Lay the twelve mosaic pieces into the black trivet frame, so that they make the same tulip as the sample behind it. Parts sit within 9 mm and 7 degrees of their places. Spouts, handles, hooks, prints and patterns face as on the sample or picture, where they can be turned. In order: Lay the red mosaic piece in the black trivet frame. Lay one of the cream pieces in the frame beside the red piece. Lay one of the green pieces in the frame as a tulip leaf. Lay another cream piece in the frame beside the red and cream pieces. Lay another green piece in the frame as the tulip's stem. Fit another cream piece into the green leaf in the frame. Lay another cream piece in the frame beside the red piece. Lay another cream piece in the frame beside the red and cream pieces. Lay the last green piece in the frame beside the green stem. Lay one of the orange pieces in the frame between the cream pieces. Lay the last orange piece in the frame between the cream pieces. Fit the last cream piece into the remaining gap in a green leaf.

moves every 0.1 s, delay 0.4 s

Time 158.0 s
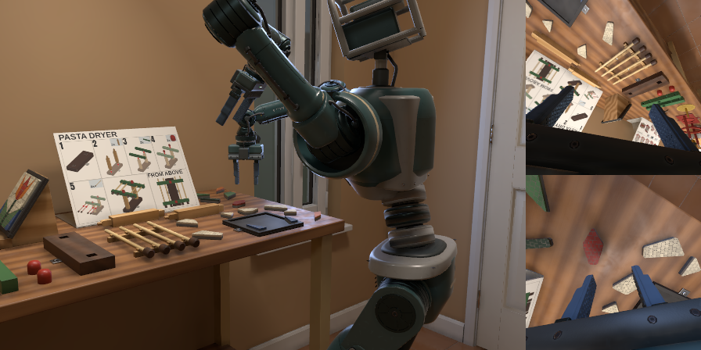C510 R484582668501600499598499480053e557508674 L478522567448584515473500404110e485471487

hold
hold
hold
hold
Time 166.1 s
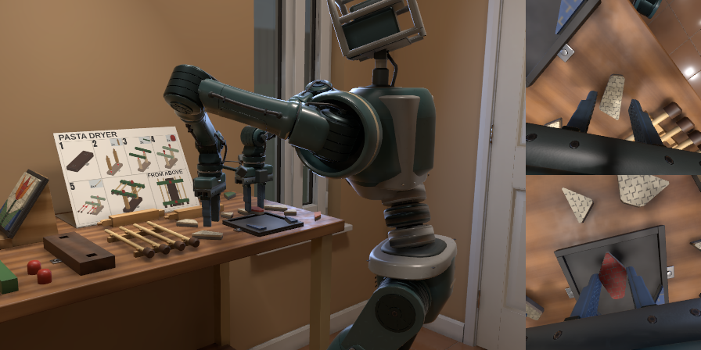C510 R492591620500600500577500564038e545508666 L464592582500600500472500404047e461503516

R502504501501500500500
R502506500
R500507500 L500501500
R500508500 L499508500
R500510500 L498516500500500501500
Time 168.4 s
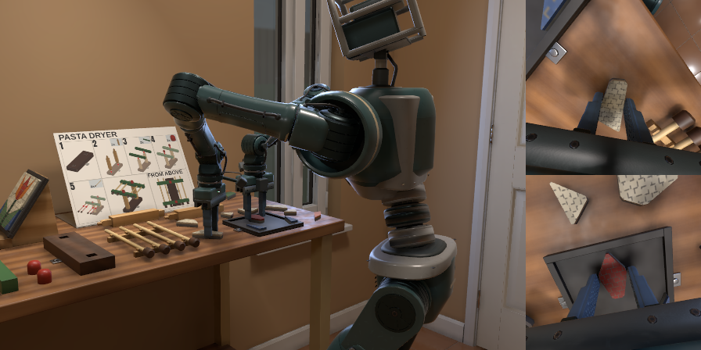C510 R493597621500600501577499564043e544511666 L464598582500600500472500404031e460506517

R486499551504506502500 L511494514500481500500
R486500553504506503500 L511498515500481500500
R486500552504506503500e509500506 L512499516500481500500
R486500552504506503500e507502505 L513500516500481500500
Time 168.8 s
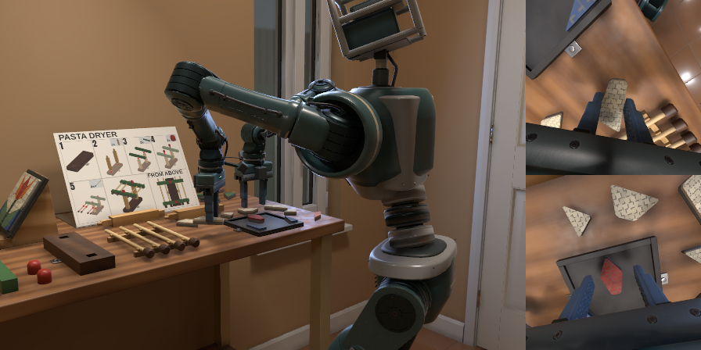C510 R491589627498600502579500562058e548508668 L465588583500600500483500401031e462501516

R486500552505506502500e503504503 L512500515500481500500
R486501552505506502500 L512500515501480500500
R486500552505505502500 L512500515501480500500
R486500552504505502500 L513500515500481500500
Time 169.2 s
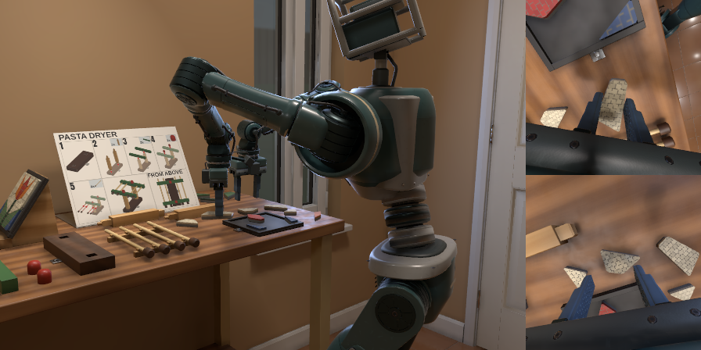C510 R485589649495600508584500555058e553508672 L470587590500600500511500401031e464499523

R486500552504506502500 L513499516500481500500
R486500551505506503500 L512500515500481500500
R486500552505506503500 L512500515500481500500
R486500551505506502500 L512500515500481500500e510495518
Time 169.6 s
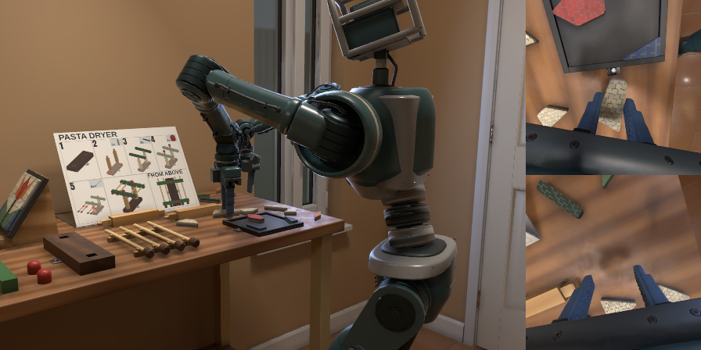C510 R479588671493599515588499548058e554511673 L475587596500600500538500408031e466497530

R487501546505506502500 L513500515500481500500
R489502539505505502500 L512500515500481500500
R492505528504505501500 L512500515500481500500
R495508517504504501500 L512499516500480500500
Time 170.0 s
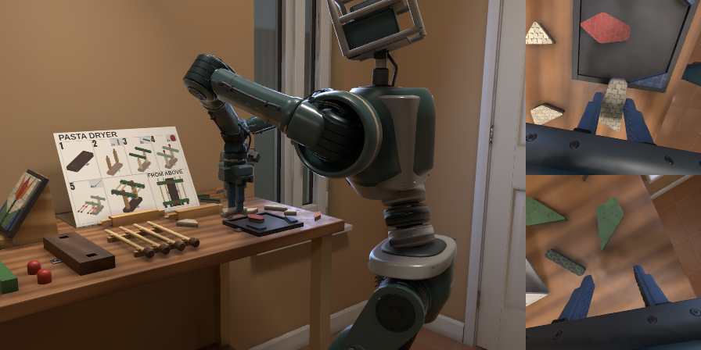C510 R473588692491597521592500540058e550516672 L480587602500600500562500422031e469497538

R497507507 L513499515500480500500
R499502503501501501500 L513499515500481500500
L512500515500481500500
R499500499 L512500516500481500500
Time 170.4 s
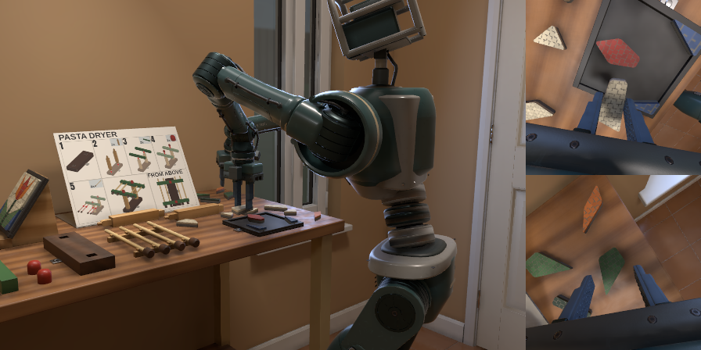C510 R468590709491596527595500532058e542524666 L486587609500600500581500442031e473495545

L512500515500481500500
L513500515501481501500
L512500515501481501500
L512500515500481500500e509506513
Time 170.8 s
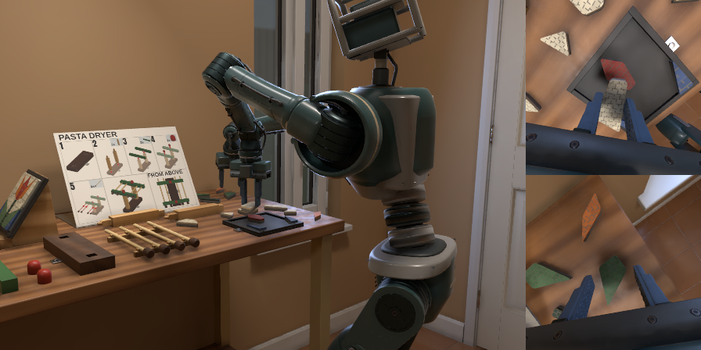C510 R468591711491595529595500530058e541525665 L491587615500600500595500468031e478495552

L512500515500481500500e506510512
L513501515500481500500e504513511
L512501515500481500500e504513511
L512503515500481500500e504515511
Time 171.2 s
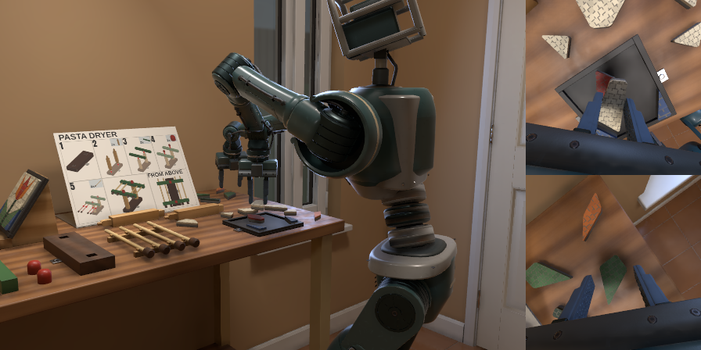C510 R468591711491595529595500530058e541525665 L496587622500600500600500495031e483495558

L509507511500481500500e503515510
L506510507500481500500e500516507
L503509504501483500500e499511504
L502507502500486500500
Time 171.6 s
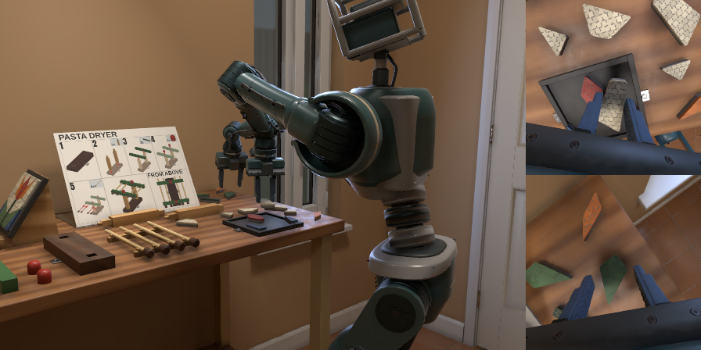C510 R468591711491595529595500530058e541526665 L501587628500600500597500523031e485500563

L501504500500492500500
L500501500
hold
L499499500500500500500
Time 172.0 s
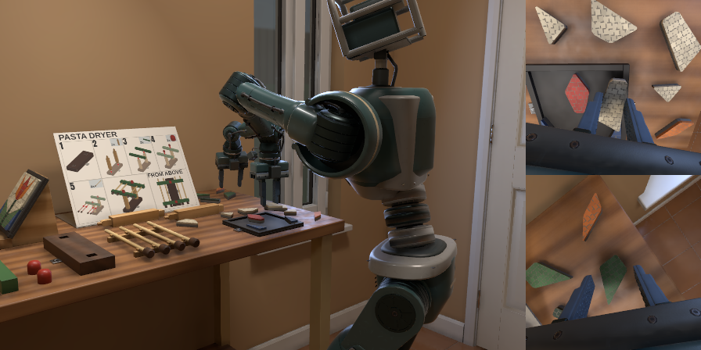C510 R468591711491595529595500530058e541526665 L504590632500600500588500548031e486505566

hold
hold
L499502501500499500500
L498504501500498500500e496508499
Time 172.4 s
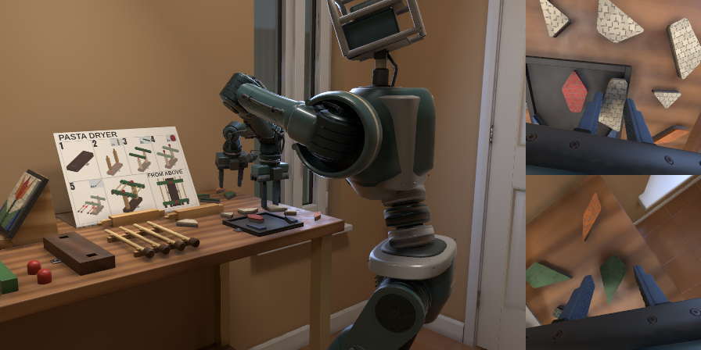C510 R468591711491595529595500530058e541526665 L504592632500600500584500554031e486506566

R498504503 L499506500e495510499
R497508506500500501500 L499506500e496509499
R498510505 L500508500e498508500
R500510503 L500509500
R500510500 L500509500
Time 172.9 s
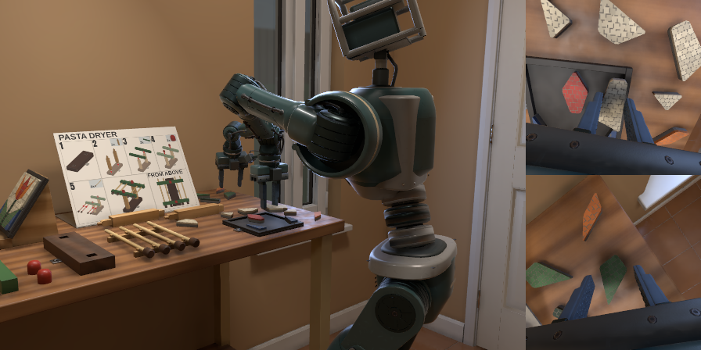C510 R468591711491595529595500530058e541526665 L504592632500600500583500555031e485507566

R500510500 L500508500
R500507500 L501505500
hold
L500500500
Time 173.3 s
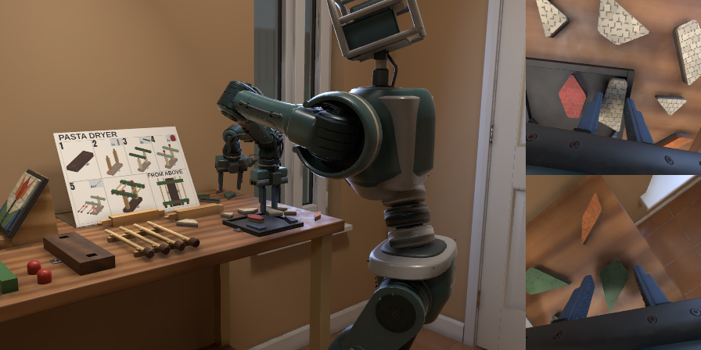C510 R467595713490595529595501530058e538530663 L503596632500600500583500556031e484511566

R500499500500500500477 L500500500501500500510
L500500500501500500505
L500500500500500500500
hold
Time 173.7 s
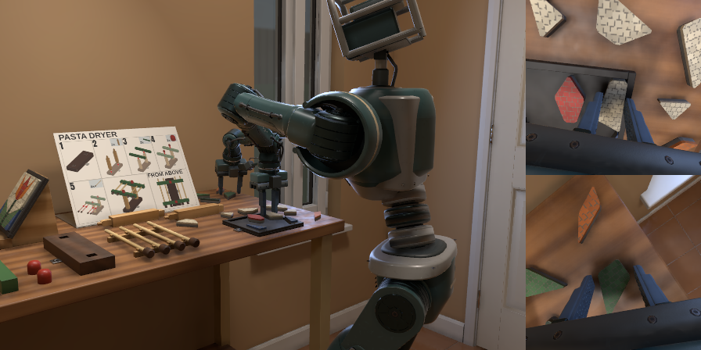C510 R467598713490595529595501530058e538531662 L504598632500600500583500556031e484512566

hold
hold
R500499500 L500499499
R500493500 L500493499
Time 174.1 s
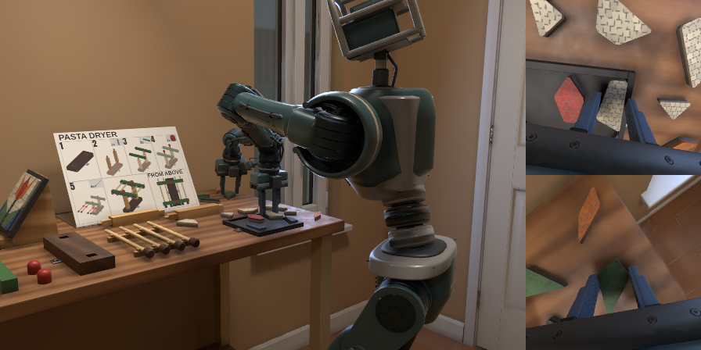C510 R467598713490595529595501530044e538531662 L504598632500600501583500556036e484512566

R501486500 L498486500500500500507
R502477498500504500500 L493479499500499500500
R504473494500508500500 L486477496500497500500
R506479487500513500500 L474482492500494500500
R510489481500517500500 L463489488500493500500
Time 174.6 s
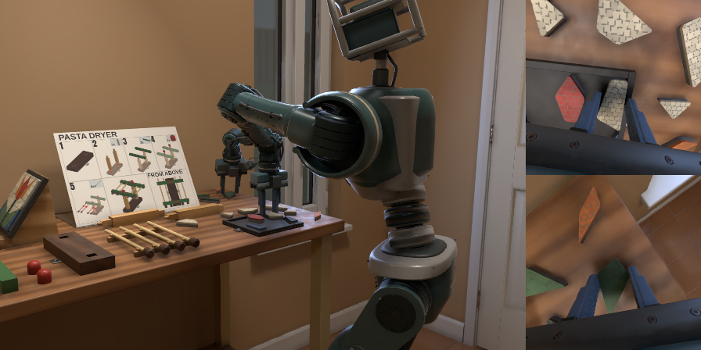C510 R467597713490595529595501530043e538531662 L504597632500600501583500556036e484511566

R511497477500520500500 L456494486499492500500
R512499477500520500500e504483502 L455495486499492500500
R512500476500520500500e502487501 L456495487500492500500
R512499476500520500500e503490501 L457494487500493500500
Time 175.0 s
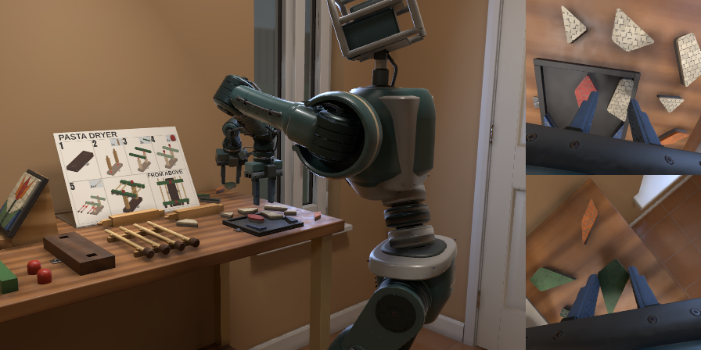C510 R468587710493595530598501520043e541523665 L498588630500600501581500559043e481507562

R512500476500520500500e503491500 L461496488500493500500
R512499477500520500500 L466496490500493501500
R512500476500520500500 L475497492500493501500
R511500476500520500500 L483497495499494500500
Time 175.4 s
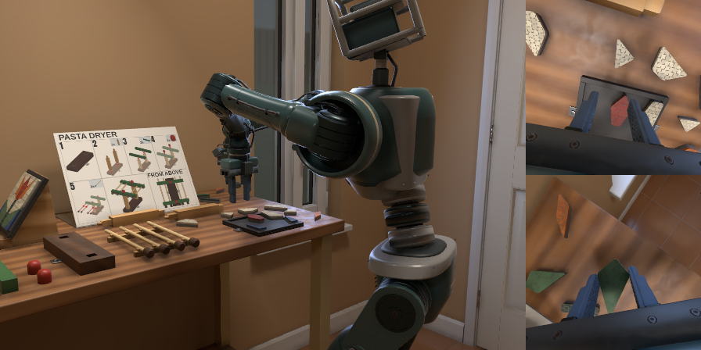C510 R473586700502595531600501492043e544516667 L479586625500600500573500568043e475506554

R511500476500520500500 L491499497
R511500476500519500500 L497500499500499500500
R512500476500519500500 L500500500
R512499476500520500500
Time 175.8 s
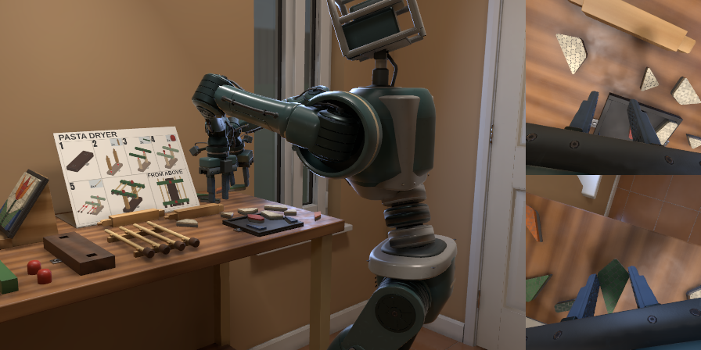C510 R478586690510595529593501464043e545513667 L465584620500600500566500575043e471507549

R511500476500520500500
R511500475500520500500
R511500475500520500500
R511499476500520500500
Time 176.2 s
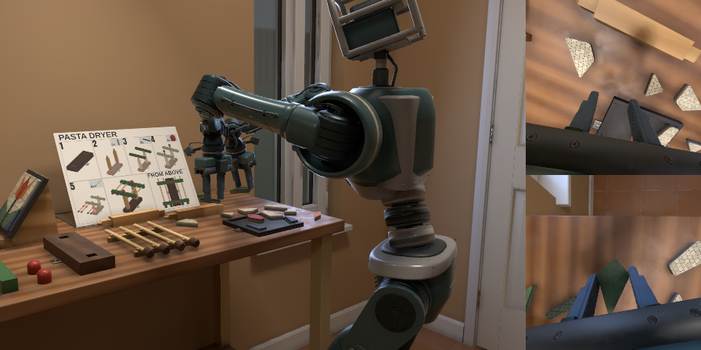C510 R483587680518595525579501439043e545511667 L463584619500600500564500577043e471507548

R511499476500519500500
R511500475500519500500
R511500475499520500500
R510500476500520500500e503494500
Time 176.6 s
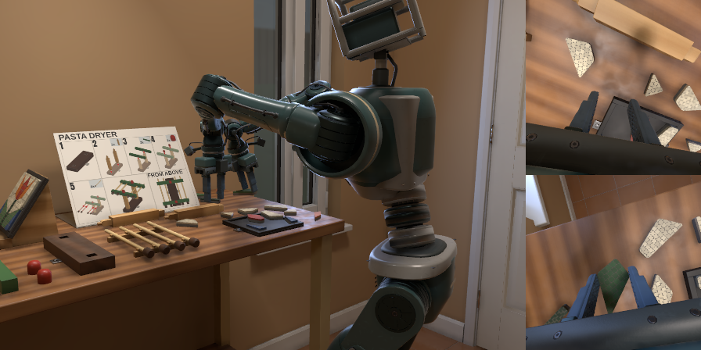C510 R488587670525595519558501419043e545509666 L463584619500600500564500577043e471507548

R510500475500520500500e503494500
R510500474500520500500e504495501
R510500475500520500500e505495502
R510500476500519500500
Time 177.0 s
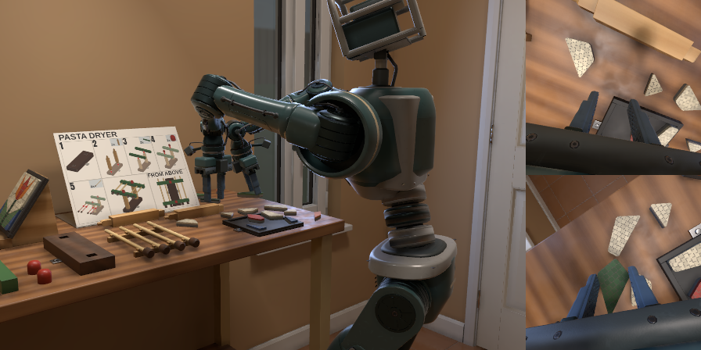C510 R493587660529595511533501406043e546508667 L463584619500600500564500577043e471507548

R510500475500519500500
R510499475500520500500
R510499475500520500500
R510500475500519500500
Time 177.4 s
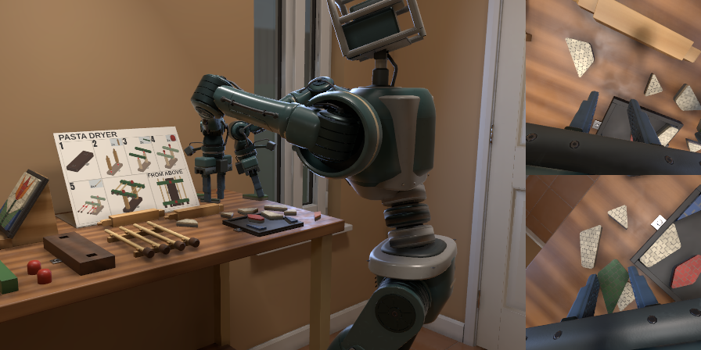C510 R497587649531595502505501400043e547506667 L463584619500600500564500577043e471507548

R510500475500519501500
R509500476500520501500
R509500476499520500500
R509499475499520500500e503493499
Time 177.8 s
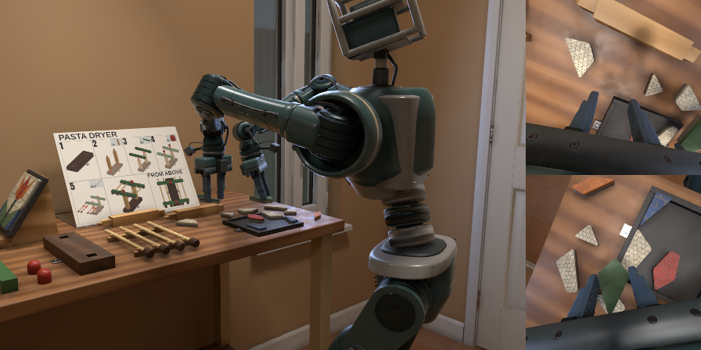C510 R501587639531595494476501403043e549504668 L463584619500600500564500577043e471507548

R509499475500520500500e503490498
R510500475500520500500
R510500476500519500500
R509500476500519500500
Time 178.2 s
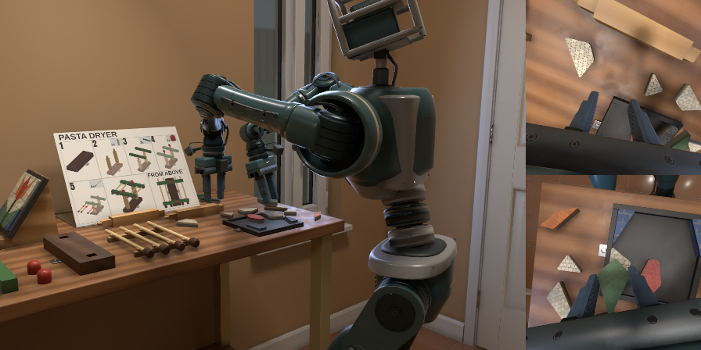C510 R505587629527595485450500413043e551502669 L463584619500600500564500577043e471507548

R508500476500520500500
R508502477500520500500
R507506481500520500500
R505510486500519500500e500504502
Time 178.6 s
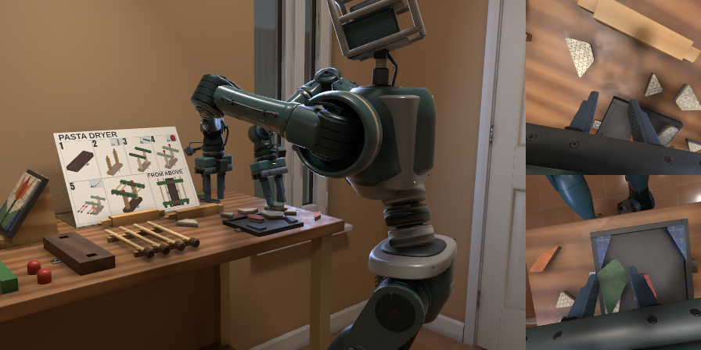C510 R509587618521595478427500431043e553499668 L463584619500600500564500577043e471507548

R502510492500517500500e502507505
R500508496499514500500e502508505
R500504499500508500500e502505504
R500502500500503500500e501503502
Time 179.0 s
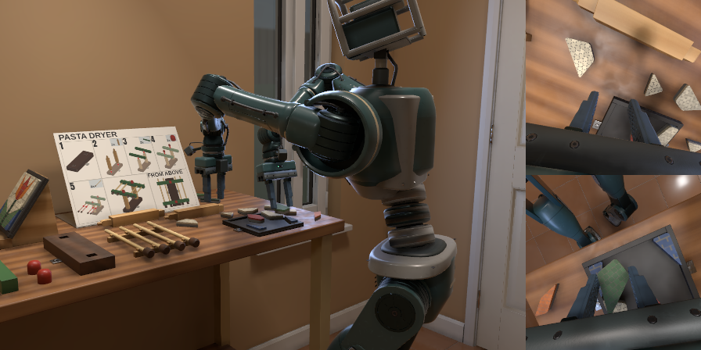C510 R513588609514595473411500455043e552495667 L463584619500600500564500577043e471507548

hold
hold
R499500501500502501500
R498501502500505502500e505504505
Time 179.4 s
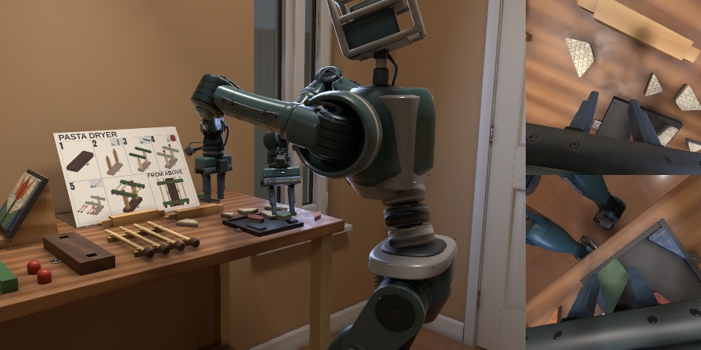C510 R513591607508595470404500473043e553498668 L463584620500600500564500577043e471507548

R499501502
R500502502e503508505
R500504501e500508503
R500508500
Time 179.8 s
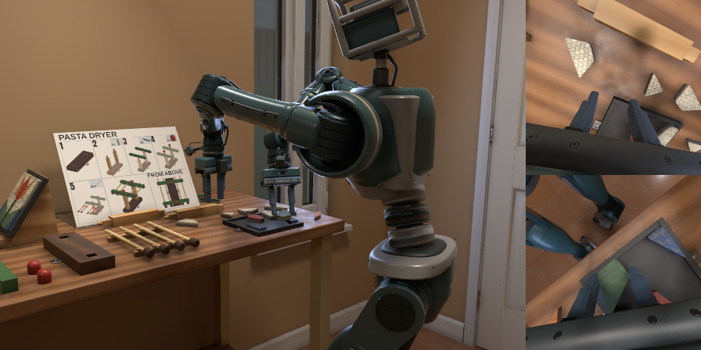C510 R513592607507595470403500475043e553498669 L463584619500600500564500577043e471507548

R500508499
R500507500500500500510
R500504500500500500505
hold
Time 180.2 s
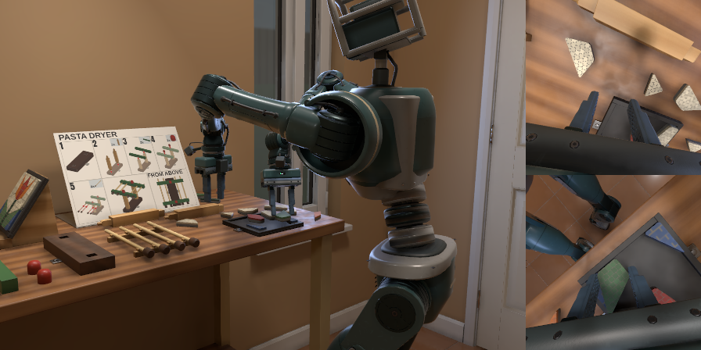C510 R513593608505595470402498478043e555501671 L463584619500600500564500577043e471507548

hold
hold
hold
R500499500
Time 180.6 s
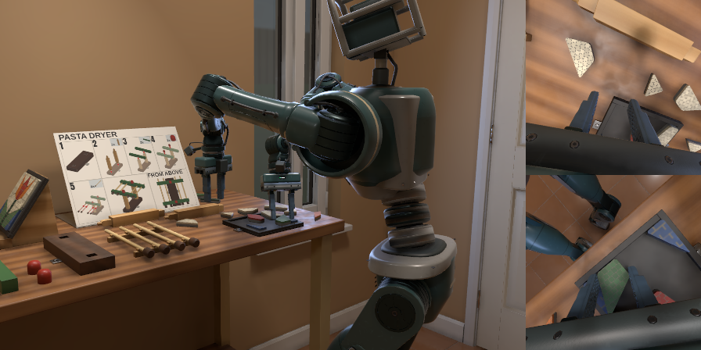C510 R513596608505595470402498478043e554503671 L463584619500600500564500577043e471507548

R500493501 L502501503
R500487502500500500483 L503502505
R499483510501497500500 L505502508
R497483521502493501500 L506503511
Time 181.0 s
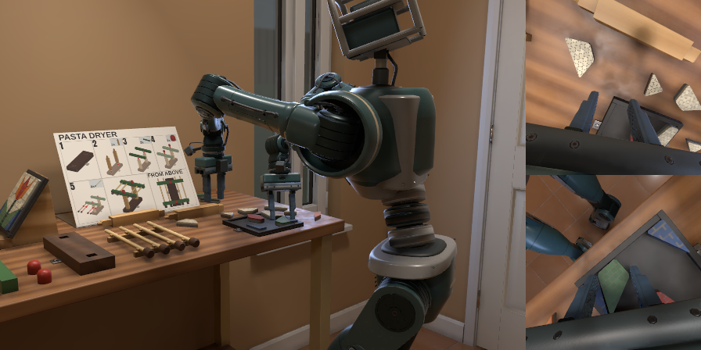C510 R513596607505595470402498478048e553503671 L463584619500600500564500577043e471507548

R496488535504488501500 L508504512
R495494545505485501500 L507504512
R494496550505483501500 L507503512
R494497551505483502500 L507503512
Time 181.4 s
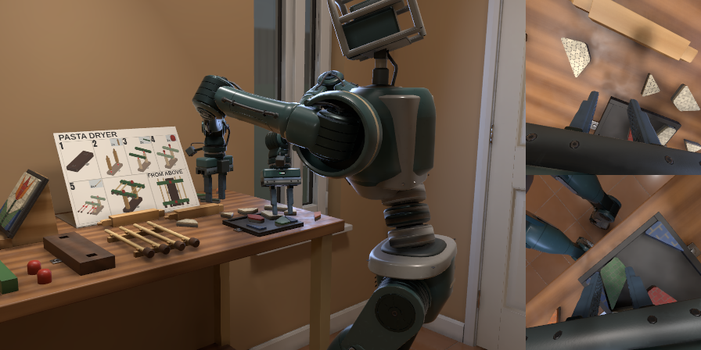C510 R513591609506595470403499477031e556501671 L464584621500600500564500577043e472508550

R494498551505483502500e515509509 L507503512
R494498552505483502500e515514510 L507504511
R493498552504483503500e513511508 L507504511
R493498551504483503500 L507504512
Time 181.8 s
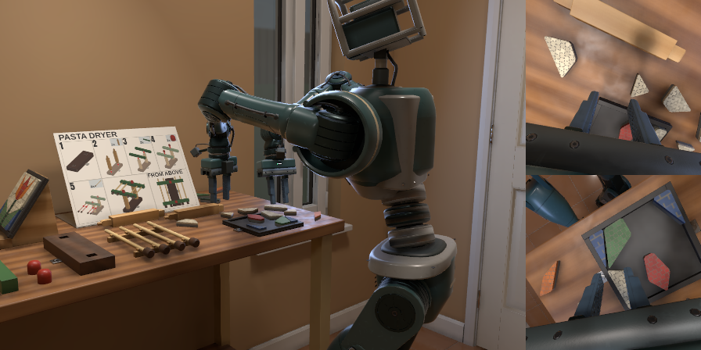C510 R511587626509597478410499457031e563502675 L467586626500600500564500577043e474510555

R493498550505483503500 L506505511
R493497550504483504500 L506507510
R493497551504483504500 L505508509
R493497550504483504500 L503508507
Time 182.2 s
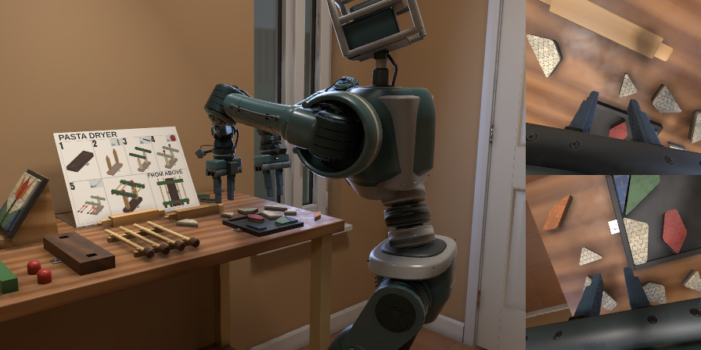C510 R508586648510599486423499437031e569506679 L470587631500600500564500577043e477512560

R493497544503483504500 L502507504
R494498538503483504500 L501505502
R495499529503484504500
R496499520502487504500
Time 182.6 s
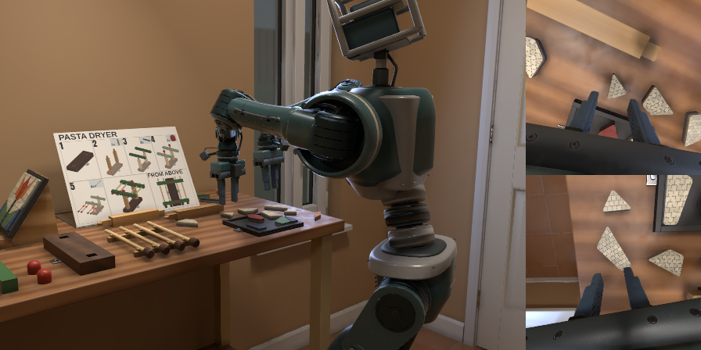C510 R505585669507600494440499420031e573508681 L472590636500600500564500577043e481516564

R498499510501493502500
hold
hold
hold
